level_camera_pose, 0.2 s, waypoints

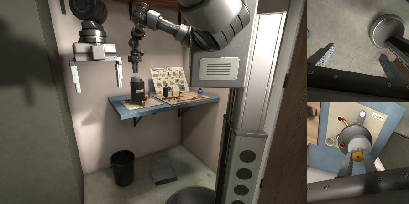R -143 85 1162, 0 100 0, -51 0 -86, 25. L -165 73 434, 0 100 0, 86 0 51, 110. Base. Camera 356, -1 28 96, 100 3 0
R464521540500600500449500414025 L459518358500600500586500551110 B500500500

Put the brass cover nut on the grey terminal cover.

R463524540500600500450500413000 L459518359
